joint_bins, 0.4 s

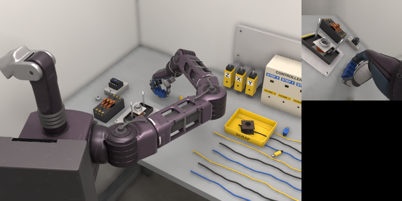R joints 87 54 -90 79 113 -58 -43, 560 -220 63, 0 0 -100, 48 87 0, 43, tips 13 12 105, 18 68 105, 3 68 105, -11 62 102, -23 64 92. Torso joints 608. Base. Camera -685 -349 1042, 77 11 -63, 10 -99 -4

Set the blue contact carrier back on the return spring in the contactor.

160 136 130 165 122 111 172 90 128 128 128 128 128 128 128 128 128 128 128 128 128 128 128 128 128 128 128
